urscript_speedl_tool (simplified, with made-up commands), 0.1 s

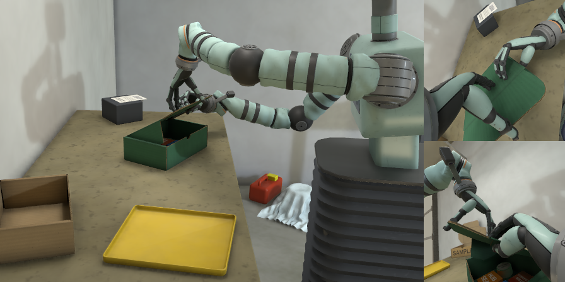R -56 399 1411, -14 20 -97, -83 -56 1, 2, tips -2 35 101, 17 45 103, 4 53 105. L -57 375 1358, 35 91 -20, 79 -41 -45, 81, tips 13 16 101, 18 -85 105, 3 -86 105. Base. Camera 537, 1 34 94, 100 -4 0

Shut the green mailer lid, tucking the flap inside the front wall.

right: speedl(in_tool([0.000, 0.000, 0.000, 0.00, 0.00, 0.00]), a=5)
right: rq_move(255)
right: set_thumb([0.000, 0.000, 0.000])
right: set_index([0.000, 0.000, 0.000])
right: set_middle([0.000, 0.000, 0.000])
left: speedl(in_tool([0.000, 0.000, 0.000, 0.00, 0.00, 0.00]), a=5)
left: rq_move(21)
left: set_thumb([-0.004, 0.049, -0.003])
left: set_index([0.000, 0.024, 0.005])
left: set_middle([0.000, 0.011, 0.004])
set_base([0.000, 0.000, 0.00])
